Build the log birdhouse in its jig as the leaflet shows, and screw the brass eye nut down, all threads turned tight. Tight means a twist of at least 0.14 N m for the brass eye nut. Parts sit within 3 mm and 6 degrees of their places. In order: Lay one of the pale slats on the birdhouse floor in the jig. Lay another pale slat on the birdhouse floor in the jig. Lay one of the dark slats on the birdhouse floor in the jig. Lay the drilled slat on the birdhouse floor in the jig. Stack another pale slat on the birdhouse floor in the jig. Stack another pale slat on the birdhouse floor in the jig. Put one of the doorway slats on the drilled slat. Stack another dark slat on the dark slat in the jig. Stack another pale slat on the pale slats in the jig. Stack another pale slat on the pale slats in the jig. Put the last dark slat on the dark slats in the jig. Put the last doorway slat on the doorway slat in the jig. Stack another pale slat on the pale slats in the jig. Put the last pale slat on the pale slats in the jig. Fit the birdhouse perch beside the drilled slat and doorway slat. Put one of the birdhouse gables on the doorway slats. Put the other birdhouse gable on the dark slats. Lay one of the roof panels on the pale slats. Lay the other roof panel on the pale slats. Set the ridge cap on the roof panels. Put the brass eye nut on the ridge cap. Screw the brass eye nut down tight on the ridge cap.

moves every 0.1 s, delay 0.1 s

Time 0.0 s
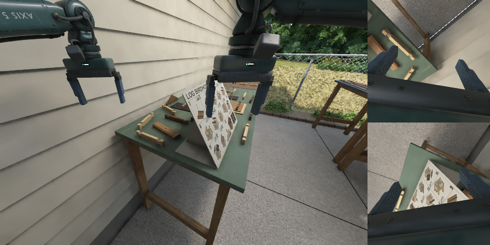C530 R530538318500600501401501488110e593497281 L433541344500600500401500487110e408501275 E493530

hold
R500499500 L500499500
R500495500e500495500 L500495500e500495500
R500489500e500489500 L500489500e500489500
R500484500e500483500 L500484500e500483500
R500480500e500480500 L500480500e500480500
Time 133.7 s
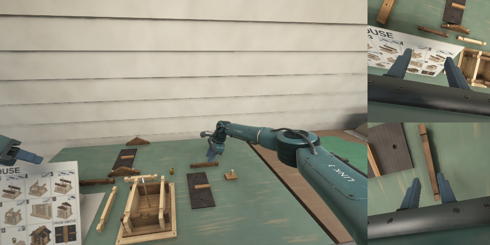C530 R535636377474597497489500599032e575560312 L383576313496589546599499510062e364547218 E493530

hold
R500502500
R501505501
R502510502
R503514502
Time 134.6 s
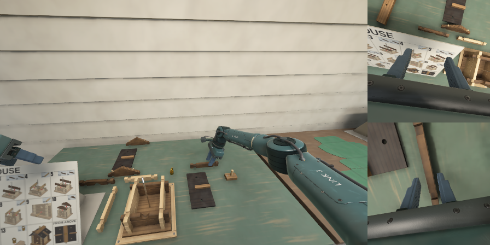C530 R536646378474597497489501599032e570566312 L383576313496589546599500510062e364547218 E493530

R500513501
R499509500
hold
hold
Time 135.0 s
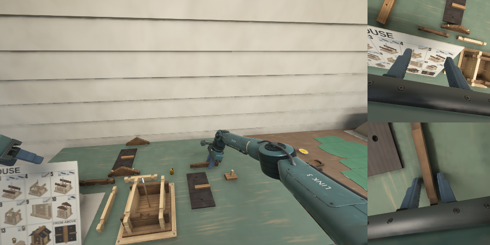C530 R536651378474597497489500599032e565571311 L383576313496589546599500510062e364547218 E493530

hold
R501500501500500500468
hold
hold
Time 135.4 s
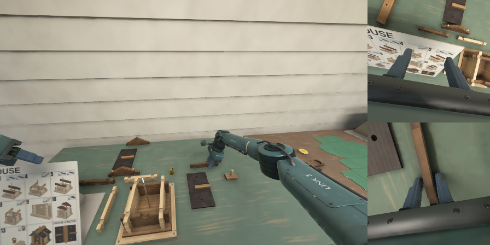C530 R536651378474597497489500599022e565571312 L383576313496589546599500510062e364547218 E493530

hold
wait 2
R500499500
R499496499
R498492498
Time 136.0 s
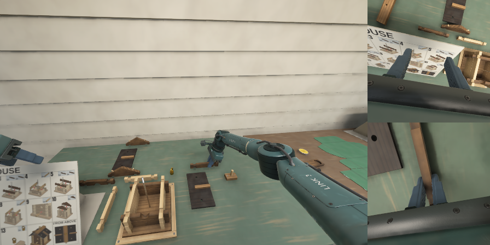C530 R536651378474597497489500599013e565571311 L383576313496589546599500510062e364547218 E493530

R492486495
R485480492
R474475485
R465473478
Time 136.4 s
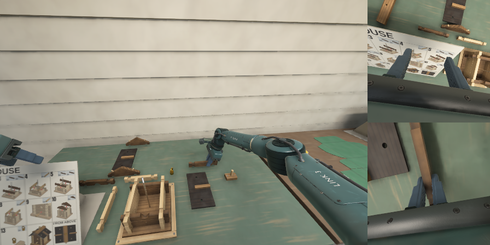C530 R532644375474597497489500599013e573564312 L383576313496589546599500510062e364547218 E493530

R457473473
R452473471
R450474469e491477505
R449474469
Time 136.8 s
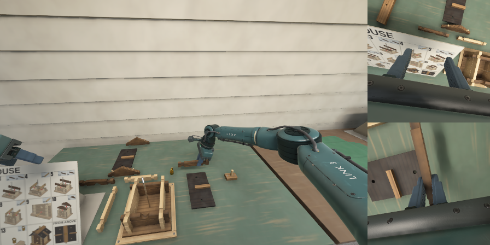C530 R516635366474597497489500599013e575556313 L383576313496589546599500510062e364547218 E493530

R450474469
R450475469500499500500
R450476470
R450479470
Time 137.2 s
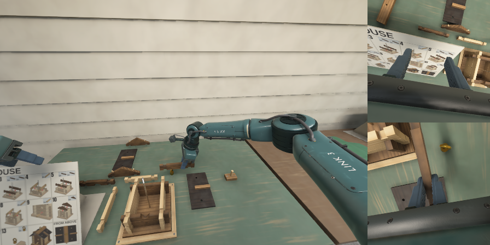C530 R495624353475597497489500599013e568548314 L383576313496589546599500510062e364548218 E493530

R451487470
R454496472
R463505477e469499500
R473510484
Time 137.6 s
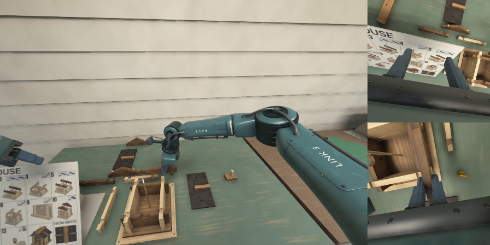C530 R474619340475597497488500599013e555545315 L383576313496589546599500510062e364547218 E493530

R485510491
R494508496
R499505499 L500500500
hold
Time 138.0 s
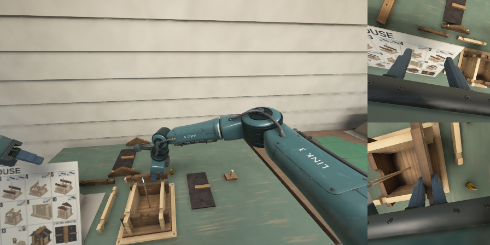C530 R466623335475597497488500599013e548546315 L383576313496589546599500510062e364547218 E493530

hold
hold
R501503500500501500500
R502505499500502500500
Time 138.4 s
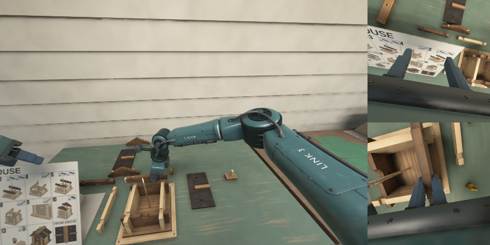C530 R467623335475597497488500599013e548546315 L383576313496589546599500510062e364547218 E493530

R502507499
R501507500
hold
R500501500
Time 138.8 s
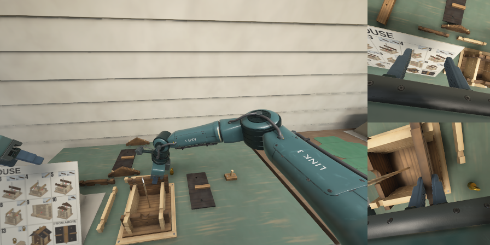C530 R467626335475597498490500600013e548547315 L383576313496589546599500510062e364547218 E493530

hold
hold
R500503500
R500506500
R500505500
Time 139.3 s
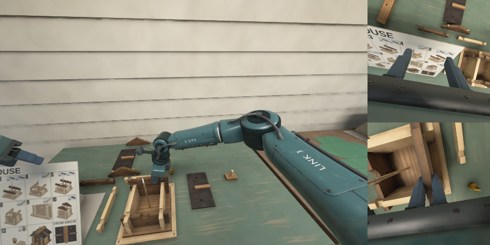C530 R467627335475597498490500600013e548547315 L383576313496589546599500510062e364547218 E493530

R500503500
hold
hold
R500500500500500499500
R500500500500500498500
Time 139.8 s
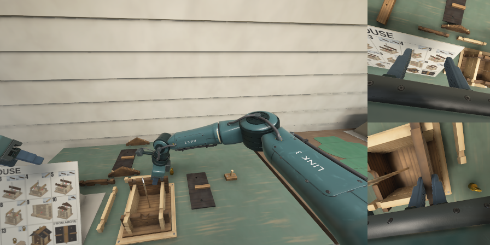C530 R467628335475597498490499600013e548548315 L383576313496589546599500510062e364548218 E493530

R499500500501500498500
hold
R500500499500500501500
R500502500499500502500
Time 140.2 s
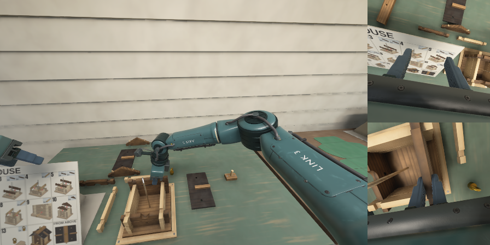C530 R467628335477597499490499599013e546548315 L383576313496589546599500510062e364547218 E493530

R500502500
R500502500500500501500
hold
hold
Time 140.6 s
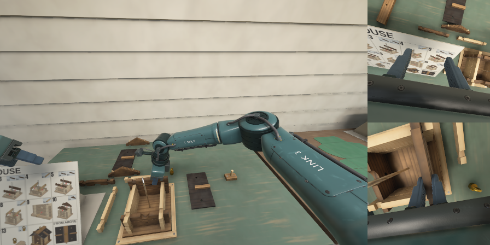C530 R467628335475597498490499600013e547548315 L383576313496589546599500510062e364547218 E493530

R500501500
hold
R500501501
R500501502
hold
R500500502
R500500502
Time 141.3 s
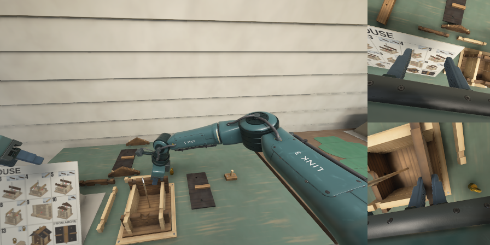C530 R467628335475597498490499599013e547549315 L383576313496589546599500510062e364547218 E493530

R500501501
hold
hold
hold
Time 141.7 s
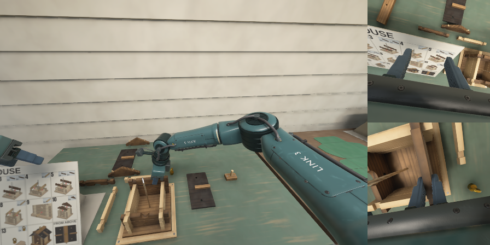C530 R467628336475597498490499599013e547549315 L383576313496589546599500510062e364547218 E493530

R500501500
R500502499
R500503499
R500503499
hold
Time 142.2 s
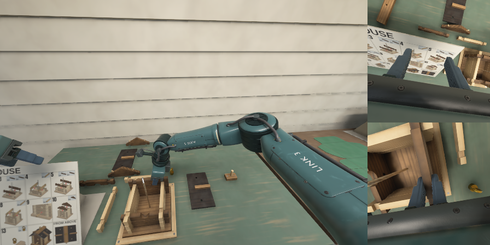C530 R467629335475597498490499600013e547549315 L383576313496589546599500510062e364547218 E493530

hold
hold
R500501500500500500519
hold
hold
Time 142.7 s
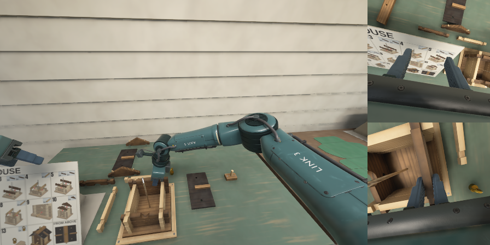C530 R467630335474597498490499600025e547550315 L383576313496589546599500510062e364547218 E493530

hold
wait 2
R500498500
R500495500
R500490500
